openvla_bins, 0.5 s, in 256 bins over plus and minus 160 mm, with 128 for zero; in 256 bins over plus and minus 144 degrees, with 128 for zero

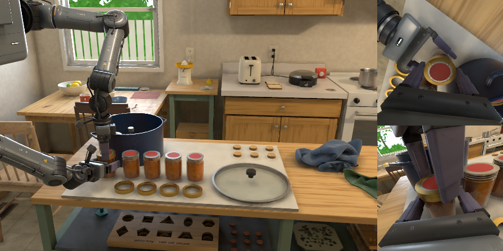R -324 149 1335, 32 -13 94, 95 11 -31, 81. L -326 108 1319, 0 94 34, -24 -33 91, 72. Base. Camera 665, 0 -94 -34

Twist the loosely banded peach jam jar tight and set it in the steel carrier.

121 129 112 128 128 128 219 129 110 121 128 128 128 172 128 128 128
